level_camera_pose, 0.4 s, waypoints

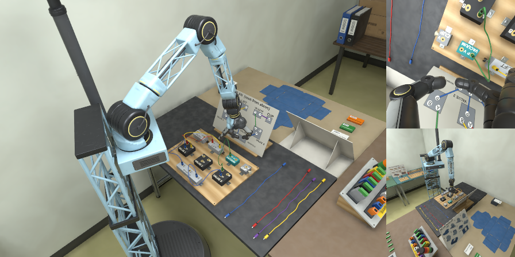R 156 1202 1252, 18 98 -4, -88 18 43, 18, tips 0 -22 158, 30 125 157, 0 19 160, -30 123 158. Camera 1393, -7 66 75, 99 11 0
R539800563518598496412518543018t500500500i500500500m500500500r500500500

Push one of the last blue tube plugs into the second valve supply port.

R546795562522597492447519583018t500500499r500502498
